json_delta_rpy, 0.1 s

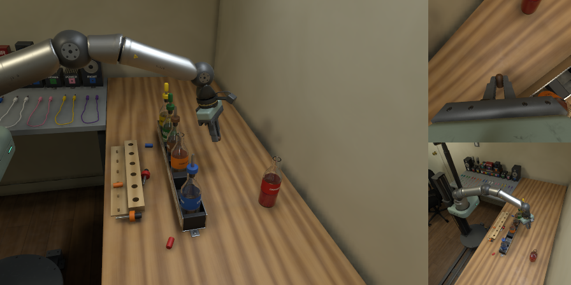R 806 -2 123, 27 -10 -96, -59 -80 -8, 15. Base. Camera 516 -839 655, 27 80 -53, 96 -27 9

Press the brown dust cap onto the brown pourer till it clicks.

{"arm": {"position": {"x": -3.5, "y": 2.3, "z": 17.5}, "rotation": {"roll": -2.5, "pitch": -2.6, "yaw": 5.7}, "grip": 0.00}}
